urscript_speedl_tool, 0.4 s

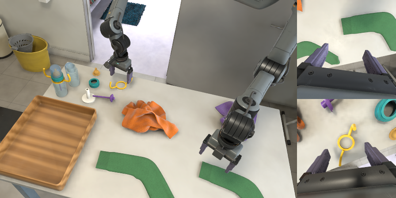R -70 858 884, 0 100 0, -87 0 50, 94. L 301 741 378, 0 100 0, 77 0 -64, 94. Base. Camera 926, 7 76 65, 100 -9 0

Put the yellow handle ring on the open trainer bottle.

speedl(in_tool([-0.002, -0.001, 0.106, 0.00, -0.01, -0.02]), a=5) # right
rq_move(54) # right
speedl(in_tool([0.000, 0.000, 0.000, 0.00, 0.00, 0.00]), a=5) # left
rq_move(0) # left
set_base([0.000, 0.000, 0.000])
